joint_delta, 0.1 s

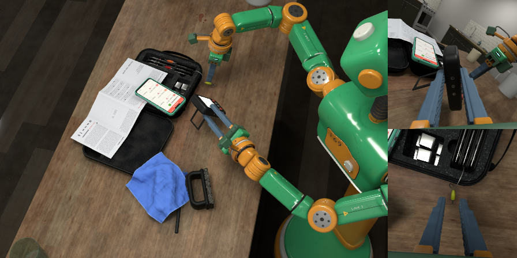R joints 58 107 -50 97 -87 87 31, 275 -474 957, 17 -13 -98, -62 -79 -1, 22. L joints 57 -14 -67 67 -88 22 -5, 360 -302 1018, 10 -99 -7, -77 -12 63, 25. Torso joints 755. Camera 672 398 2124, -19 -51 -84, -90 44 -7

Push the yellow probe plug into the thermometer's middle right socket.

R492511438508502423492500 L499500501501501499499476
